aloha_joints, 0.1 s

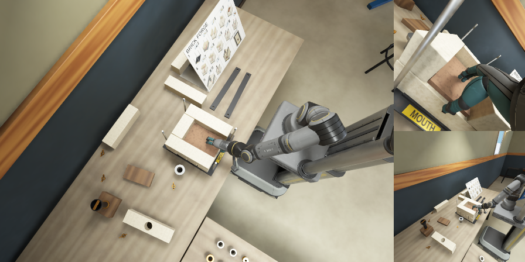R joints -98 26 -39 131 -82 29 141, 351 275 98, 23 0 -97, 97 0 23, 69, tips 13 -1 104, 17 81 105, 4 81 106. Torso joints 580. Base. Camera 302 531 1243, 14 -23 -96, -86 -51 0
[-1.712, 0.447, -0.674, 2.293, -1.435, 0.509, 2.454, 0.86, 0.013, -0.001, 0.104, 0.017, 0.081, 0.105, 0.004, 0.081, 0.106, 0.580, 0.000, 0.000, 0.000]

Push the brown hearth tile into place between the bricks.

[-1.715, 0.465, -0.671, 2.297, -1.452, 0.503, 2.488, 0.87, 0.014, -0.001, 0.104, 0.017, 0.081, 0.105, 0.004, 0.081, 0.106, 0.580, 0.000, 0.000, 0.000]
